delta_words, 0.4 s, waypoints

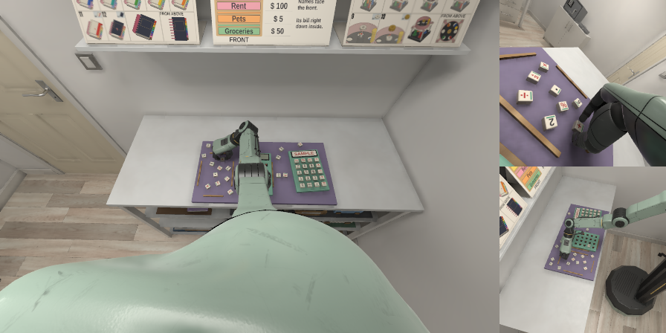R -149 874 598, -10 99 13, -99 -9 -8, 13, tips 20 33 149, 20 78 150, 8 52 89, -14 49 80. Base. Camera 1754, 0 85 53, 100 0 0

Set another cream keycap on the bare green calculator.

R tipaway 0 close 13t500508499i501492499m500500499r500500499 B500500500
